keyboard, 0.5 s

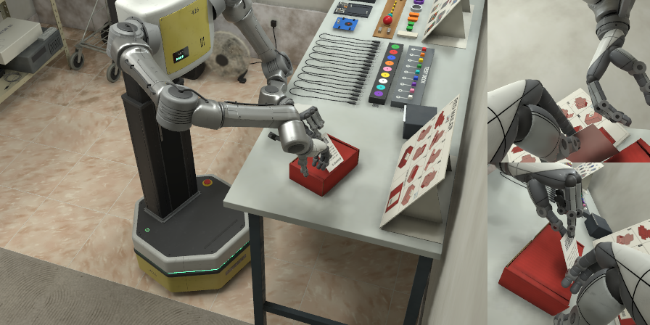R 157 1292 1400, 0 100 1, 70 0 72, 38, tips 14 24 134, 25 78 136, 6 78 135, -11 78 131. L 192 1263 1515, 56 65 -52, -47 76 44, 0, tips 17 -42 134, 18 -55 135, 7 -48 68, -11 -46 60. Base. Camera 2240, -3 67 74, 100 4 0

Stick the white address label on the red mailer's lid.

L> a2 f3 w2
